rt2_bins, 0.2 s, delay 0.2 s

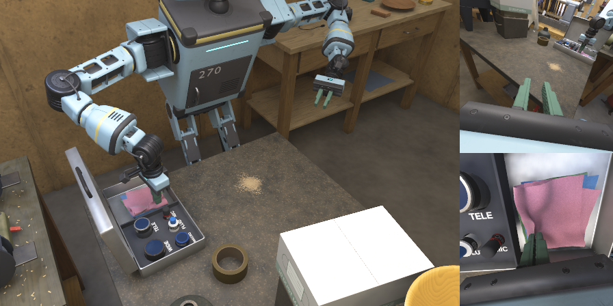R 414 -415 46, -1 -1 -100, -98 -18 1, 2. L 389 268 170, 52 -79 -32, -84 -55 0, 22. Base. Camera 1237 -621 930, -66 38 -65, 50 86 0

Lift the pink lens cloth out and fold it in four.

0 125 126 142 129 128 128 248 128 128 128 128 128 128 203 128 128 128
